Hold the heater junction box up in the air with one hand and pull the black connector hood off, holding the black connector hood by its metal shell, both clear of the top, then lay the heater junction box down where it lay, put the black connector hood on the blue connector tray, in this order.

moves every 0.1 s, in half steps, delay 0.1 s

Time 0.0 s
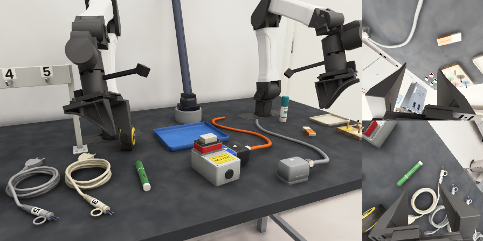C519 R467560396521591465475470408075 L609560450509591459561528575075

hold
R507494500499492502500 L493494495501508498500
R518484498498476506500 L481484489502522497500
R535472495494452513500 L462470481502542494500
R556458493491426520500 L440456471502566489500
R576454492486404524500 L420452464502586487500
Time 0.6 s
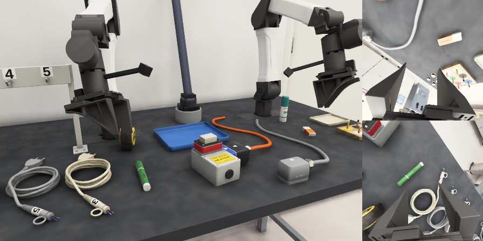C519 R469559396522592467484470406075 L607559448507591459567526570075

R584460497483392527500 L405460466503598485500
R590474504484384530500 L395476469505604486500
R591488509486382531500 L391490471505606486500
R591496509483380532500 L393496468503606485500
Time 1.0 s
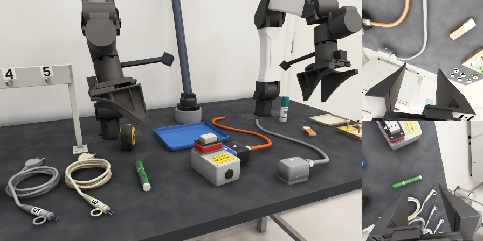C519 R482553393527592470530463412075 L594553442496590457591521536075

R588502507481380531500 L396496464500606486500
R585504503480380530500 L398496461497606486500
R583506499478380528500 L398496461495606487500
R583510496476380527500 L400504462492606487500
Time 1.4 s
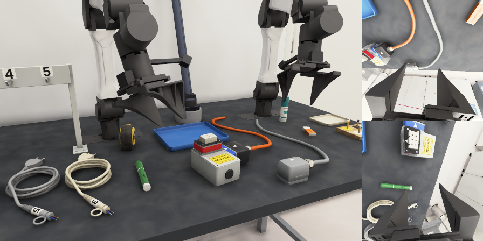C519 R496552393530593478573462443075 L578553436483591462599514490075

R579516494476378525500 L400512465492608487500
R572528498476378525500 L405526468491608489500
R560538500477378523500 L414540473490608490500
R547548503478386521500 L427554476488600492500
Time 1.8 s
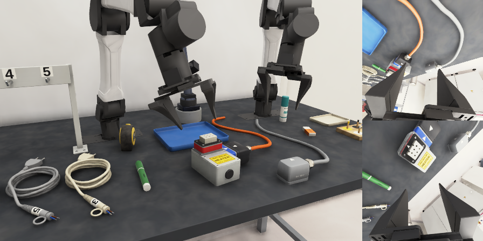C519 R510553392532593483594466493075 L564555431473591469584507446075

R534552504482400519500 L443562477487588494500
R523550501485420514500 L454558475487570498500
R517540497490442510500 L466552479488550499500
R512528494493462507500 L476544486494534501500
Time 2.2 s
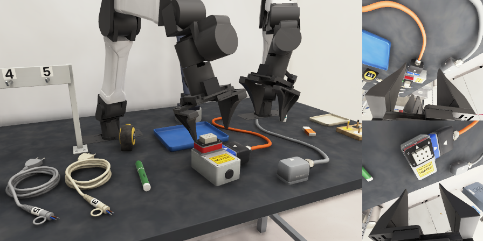C519 R516560393531595490590474536075 L557561429466591477559502419075

hold
hold
R509504494 L488518496499510502500
hold
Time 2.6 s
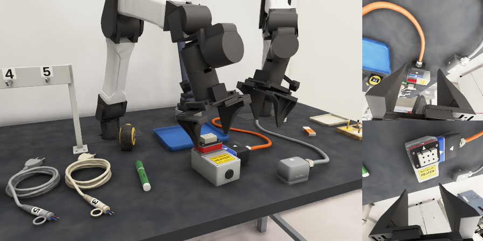C519 R516562392530595492586477545075 L556564428464591478552499414075

hold
R511504495 L487518501
R515510493498494499500 L481526499502504504500
R520516492 L472536498503502509500
R529528493501492498500 L461548493500502514500
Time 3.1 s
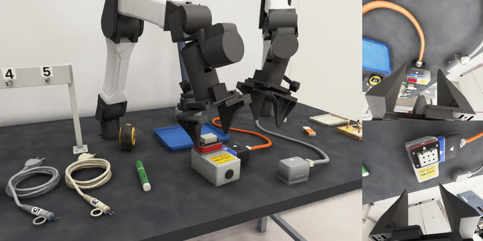C519 R516562392530595492586477546075 L555564427464591477551499414075

R536536493501490498500 L451558486498504520500
R542542492502488497500 L443564480493504524500
R543546493502490497500 L436562473491506528500
R536550501504494498500 L431556469488506528500
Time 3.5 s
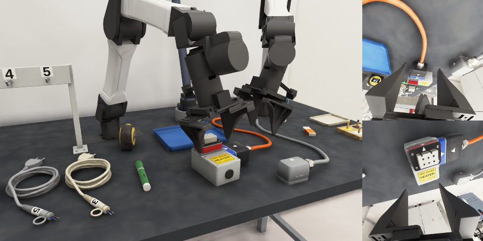C519 R518566393529596494585477547075 L552569427459589477550501414075

R529556508504498501500 L429552466488506528500
R530558513503500502500 L431548467489504524500
R531560519 L437544468490504522500
R528566519 L441536466490502518500
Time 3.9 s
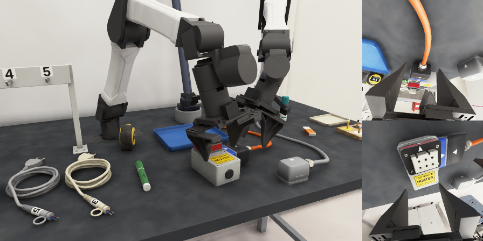C519 R521571393529596495584477549075 L545576423451583474548501412075

R521566515501502506500 L446526462491502513500
R512558504494502515500 L451522461493500510500
R503552495487502525500 L456518462494498505500
R499554494481502535500 L461514466
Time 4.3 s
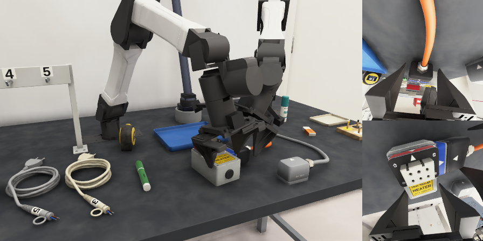C519 R524577395527596496584478549075 L539580419446579471547500412075

R494554491478502538500 L463504465
R495538487481502531500 L473500469
R495524487
R495512487491504513500
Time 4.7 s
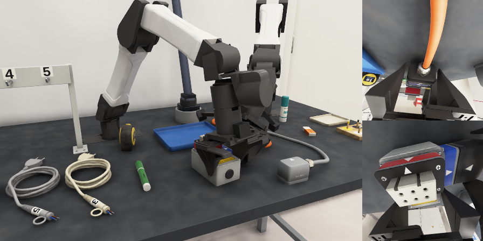C519 R524583395513598489586494551075 L535582417445578471547500412075

hold
R500506493498504506460 L491502484497498501460
R501506496499504504460 L491502484497498501460
R502506497499502504460 L491502484497498501460
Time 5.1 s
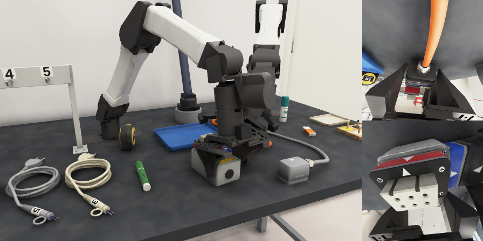C519 R523584394510598485586499551070 L534582417445578470547500412066

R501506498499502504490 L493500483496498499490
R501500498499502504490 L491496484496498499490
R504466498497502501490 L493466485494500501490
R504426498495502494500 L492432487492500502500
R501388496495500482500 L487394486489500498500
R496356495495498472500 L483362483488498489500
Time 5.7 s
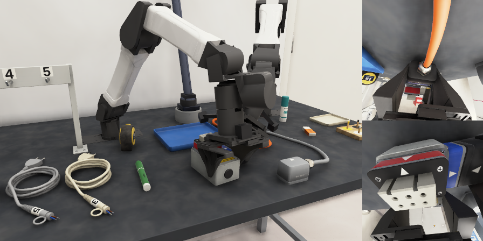C519 R523583394509599486586499551070 L534581417445578471547500412060

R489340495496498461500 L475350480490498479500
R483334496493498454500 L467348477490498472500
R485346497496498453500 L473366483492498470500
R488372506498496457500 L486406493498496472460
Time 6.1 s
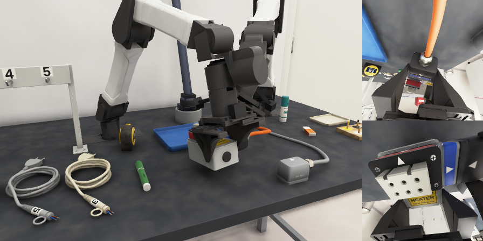C519 R520570391519597483587491549069 L529563414450581469545494411062

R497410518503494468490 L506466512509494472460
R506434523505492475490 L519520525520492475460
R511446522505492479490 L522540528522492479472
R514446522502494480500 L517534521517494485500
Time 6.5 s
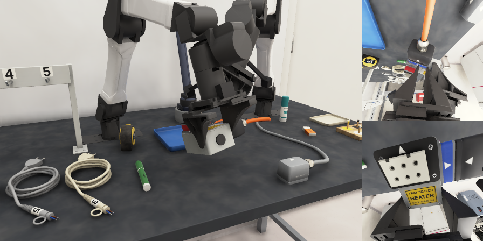C519 R518563390526595483586485549069 L527552412457583464545486412007

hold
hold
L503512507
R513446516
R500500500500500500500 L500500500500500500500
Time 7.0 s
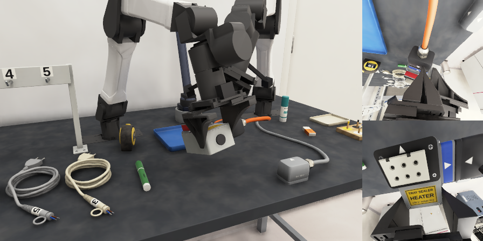C519 R518563391527595484586485549070 L529553413459585467546488412000

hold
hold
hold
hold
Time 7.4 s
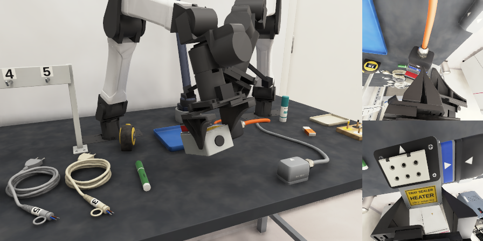C519 R517564390524595483586487549070 L529553413459585467546488412000

hold
hold
L505494503492502497540
R511484505501498491500 L510486510485504494540
R522462508501496484500 L520478521477504491540
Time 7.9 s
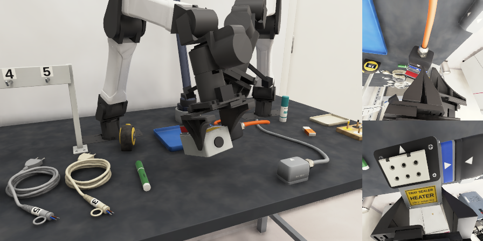C519 R517564390524596483586488549070 L529553413459585467546488412002

R534434511501494474500 L527466528471506490540
R541414518501494467500 L526450530464508489533
R545398526502494462500 L523444523458508490500
R547390527503494461500 L520452516461506490500
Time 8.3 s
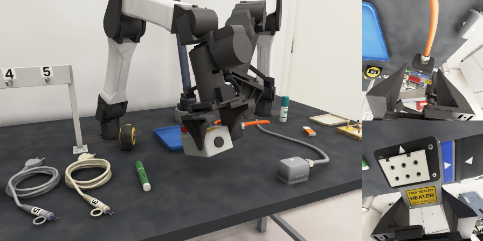C519 R517564391524596483586487549070 L532554418463586464544482412075

R543390525 L519464511468504490500
R538394522499496466500
L506482495
hold
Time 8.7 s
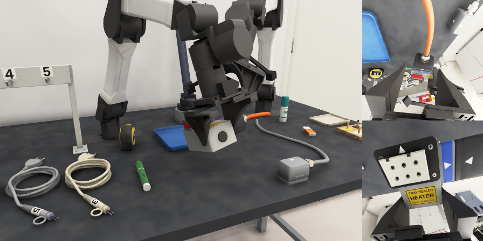C519 R519561392529595486584481550070 L535549422465581454541469414075

hold
hold
L500490500
L500494500
L496514495496500502500
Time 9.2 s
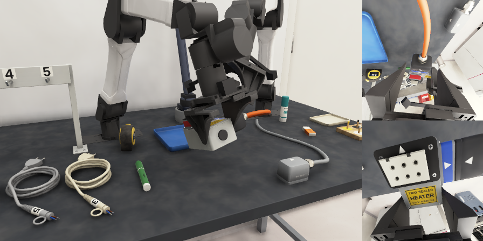C519 R519561393530595487584480550070 L536548421466581452541467415075

L491536489499498504500
L482550480500498507500
L475556473499496509500
L468558466499496509500
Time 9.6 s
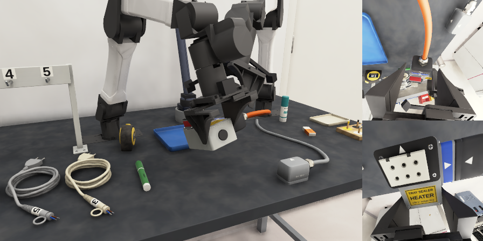C519 R519561393530595487584480550070 L535551421466581451542467415075

L465556463499496509500
L464540458496496509500
L461522454492498509500
L464512458493498507500
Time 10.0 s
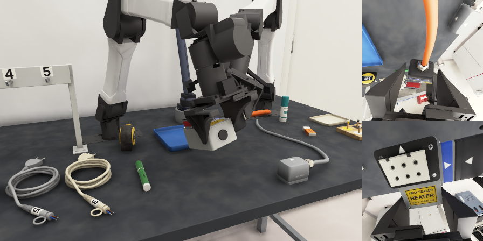C519 R519561393530595487584480550070 L532557416465579450544467416075

L466508464
hold
hold
L481492482
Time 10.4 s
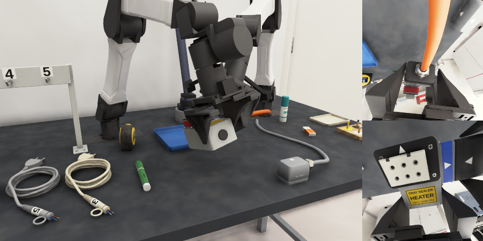C519 R519560393530595487584480550070 L530560413464578449544466417075

L484492484495498504460
L483494486495498504460
L486492481492498504460
L486492481494498505490
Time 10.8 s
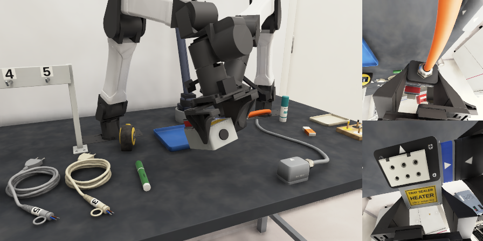C519 R520560392530594487584480550070 L529560413464578450545467417060

L486492481494498505490
L486492481495498504490
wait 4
R485448490492504494500 L528496498501488491500
R446476465484510516500 L571502517506476480500
R409490452481516531500 L609508532514462469500
R376498444481524545500 L641514546518450459500
R349498437480530554500 L668516555521438452500
R329498431478536563500 L690514563523430445500
R326498431478536563500 L690514563523430445500
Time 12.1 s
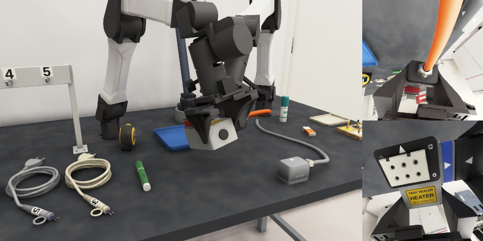C519 R518561391528595485586482549070 L531560413466579449547467418060

L687512564
R331496432
R332496430478528563500 L683514566523438445500
R333494428473512564500 L677526578531454441500
R335492425469494566500 L668538594540472438500
R337488419464474570500 L658548612548492434500
R341486414460458572500 L653554627555508431500
R341486414460456572500 L650556631557510432500
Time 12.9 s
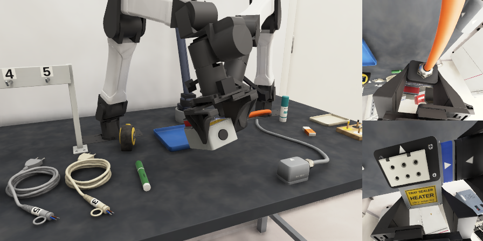C519 R518561391527595485586483548070 L532560413467580449548468418060

R341486414460460572500 L653556630557506432500
L655554627
R341486417462472569500 L654552621552496436500
R351490424468490561500 L652542597543482442500
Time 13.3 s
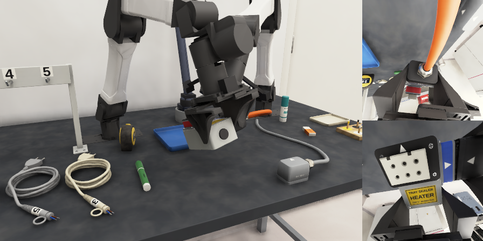C519 R518561391528595485583485554070 L531561414466580451542466416060

R361492433475510551500 L648530568531464451500
R374494442483528542500 L643514543519448462500
R387494449491544535500 L641500522510434471500
R390494451491548535500 L638498518508432471500
R392494452489542534500 L637500519
hold
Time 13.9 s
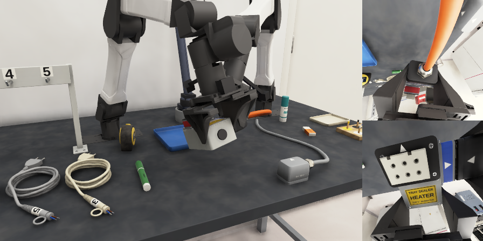C519 R517561390527595485586483548070 L532560413467579448547467419060

R398494454485528536500 L634504527512446469500
R402492452482516536500 L623510536517458465500
R406490452478502536500 L611520547521474463500
R412488451475488536500 L601526558526486462500
R416486452471476536500 L590534570530500460500
R420486450468468536500 L583538577533508459500
R422484448468462536500 L579542583533516459500
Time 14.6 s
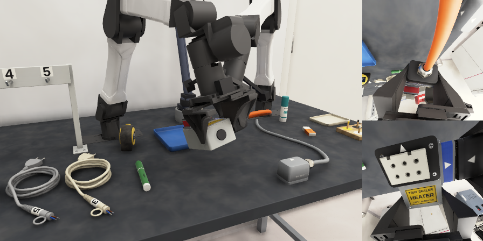C519 R517560390528595485586483549070 L531560413466579449546466418060

R419484449468466536500 L578542581534514461500
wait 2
R407486448476498535500 L599532561526486462500
R396488450481516535500 L615524548521466463500
R387492449485534536500 L633512533517446465500
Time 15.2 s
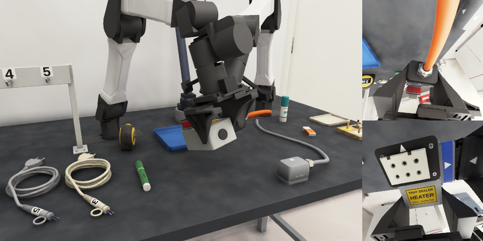C519 R518561391528595485582484555070 L530560414465580451541467415060

R380494449488550538500 L647502523510430468500
R379494450488550538500 L648500522510430468500
R385494455489540536500
hold
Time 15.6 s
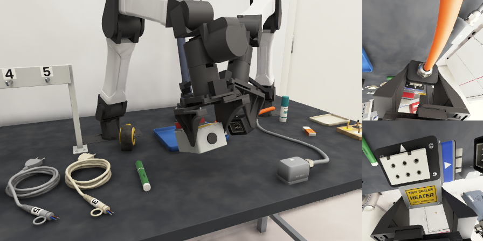C519 R509561385516596479590494543070 L541562414481584449555466423060

hold
hold
hold
R520484514502498497500 L491480516496506502500
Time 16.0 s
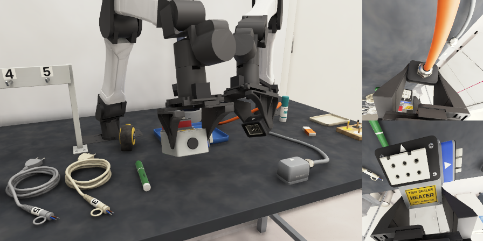C519 R503562383508597476593501536070 L548563416491587451560465428060

R539484517508494496500 L471482528498520506500
R556492529516490499500 L448482544502532511500
R570500536523488501500 L425480560503542517500
R574508544528488505500 L412476568505548521500
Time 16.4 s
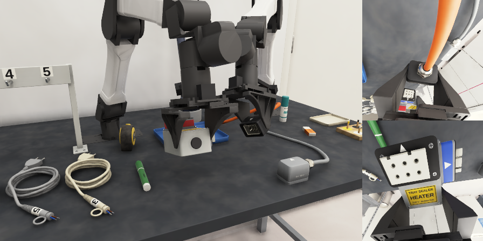C519 R506562384507598480592501539070 L545564419488587453557467424060

R570512553533488508500 L407476574506550523500
R567516554533488508500 L411480580509550523500
R566518553531490504500 L413484583510550524500
R560524551529490503500 L413488583510550524500
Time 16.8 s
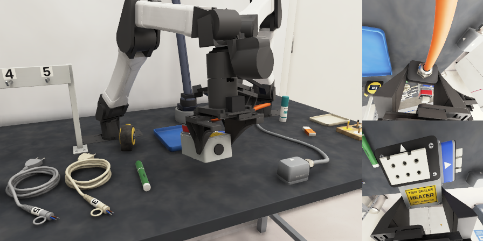C519 R517566387505599490589500546070 L533564428471587461543475413060

R551530550527492504500 L412492582509552526500
R535534544524494504500 L409492578506552526500
R519536540523498506500 L408494573505552528500
R500536539522500510500 L407500572507552529500
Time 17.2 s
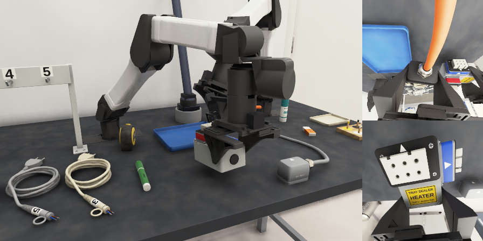C519 R525574391503600499587498550070 L522566439457587475525485404060

R487532537521502512500 L405506571508550527500
R485528529 L407516574511550527500
R489528524513502509500 L412524578512550525500
R492530519510502507500 L424528571512544521500
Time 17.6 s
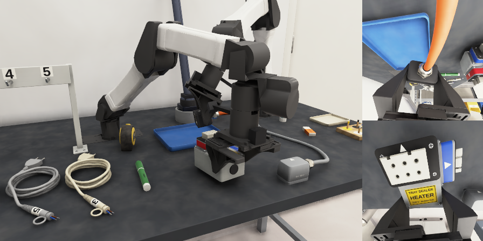C519 R524579393499600504586499550070 L512568449446583489506491401060

R497532515 L437526559512538518500
L454520541
hold
hold
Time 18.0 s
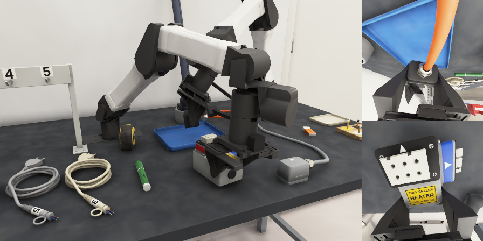C519 R524582393497600506586499550070 L505571457441580503492497400060

hold
L485502507500508507500
R496512512505502503510 L487504505
hold
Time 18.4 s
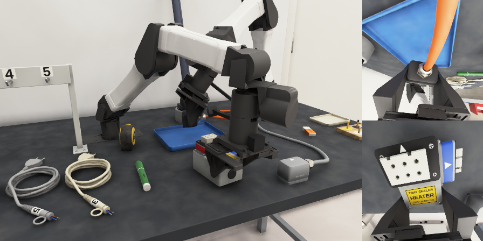C519 R524582393498600506586499550070 L504571457439580503490497401060

R498506511504502501500
R503472507499502497500 L487506501498506513500
R507436505496502492500 L488512496496506519500
R501402503490502486500 L489530498499508526500
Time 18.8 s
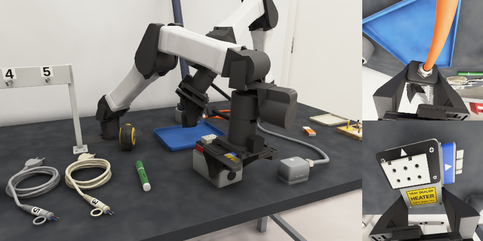C519 R524583394497600506586500550075 L503571457439579504490497401060

R492372502486502481500 L488540499500508529500
R482348502483500476500 L487544494500508529500
R472336505480500472500 L484544491500508524500
R456350511482498473500 L482540495500508517500
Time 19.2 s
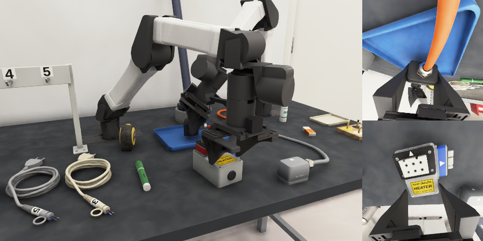C519 R523571393503600501587497550075 L505579459434575506489499401060

R438376516485498475500 L485540497499506512500
R424410523485498475500 L490534500
R424434523482496470500 L494534501499504504500
R437452517478496468500 L499536502
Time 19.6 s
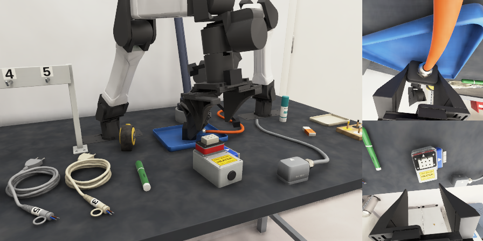C519 R514554396513599493587492549075 L503582459430571508488499401060

R458460508476494469500
R486470495
R504484488485494480500
hold
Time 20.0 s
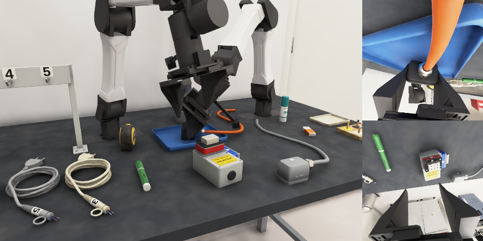C519 R506548399524596485585487550075 L503582458429570508487498401060

hold
L506536502502502497515
hold
L505534503
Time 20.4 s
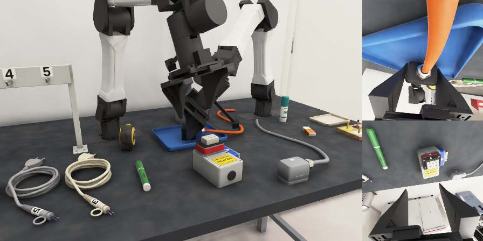C519 R507548398527595484584485551075 L503583458429570508487498401075

hold
L506524502501502496500
L504492501498502499500
L506452499496500499500
L509418504
L516388511495500494500
L523366513491500489500
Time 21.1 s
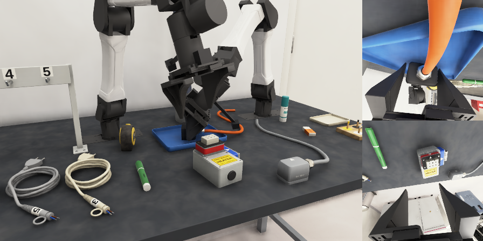C519 R507548398527595484584485552075 L503581459430570509487499401075

L531366519489500480500
L547384535494500467500
L560406546498498457500
L566428548500498454500
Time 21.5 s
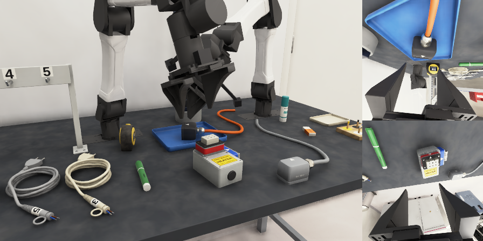C519 R507548398527595484584485552075 L504562459431572504487494401075

L566444541502496458500
L556462531501496467500
hold
hold
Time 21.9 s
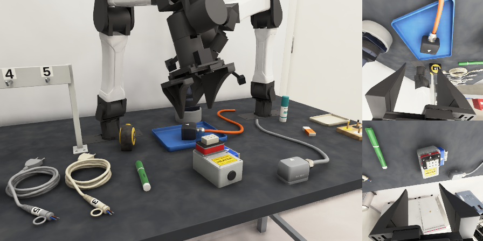C519 R507548398527595484584485552075 L510554464444582504487496401075

hold
hold
hold
L502480501
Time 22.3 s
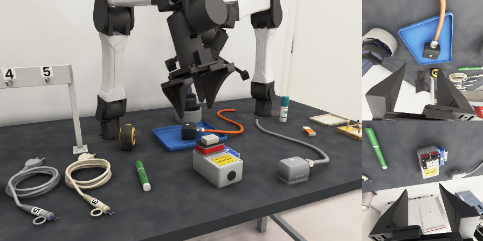C519 R507548398527595484584485552075 L513554465449586505488499401075

hold
hold
hold
hold
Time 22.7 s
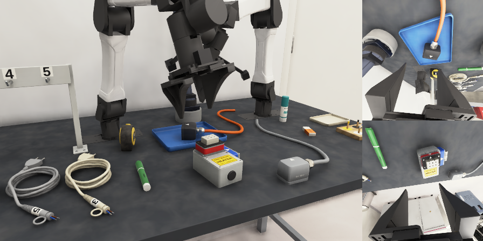C519 R507548398527595484584485552075 L513554465450586506488499401075

hold
hold
hold
